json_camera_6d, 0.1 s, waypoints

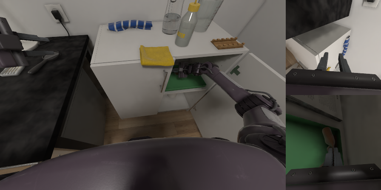R 253 -208 799, -51 -20 84, -7 -96 -28, 3. L -328 -164 322, 29 -38 88, -6 -92 -38, 29. Base. Camera 640, 0 -54 -84
{"right": {"position": [0.253, -0.208, 0.799], "rotation": [-0.856, 0.201, -0.475, -0.072, -0.959, -0.276], "gripper": 0.003}, "left": {"position": [-0.328, -0.164, 0.322], "rotation": [-0.956, -0.054, 0.289, -0.063, -0.922, -0.381], "gripper": 0.029}, "base": [0.000, 0.000, 0.000]}

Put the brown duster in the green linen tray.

{"right": {"position": [0.252, -0.203, 0.800], "rotation": [-0.857, 0.193, -0.478, -0.074, -0.964, -0.256], "gripper": 0.003}, "left": {"position": [-0.328, -0.164, 0.322], "rotation": [-0.955, -0.052, 0.291, -0.068, -0.920, -0.387], "gripper": 0.029}, "base": [0.000, 0.000, 0.000]}
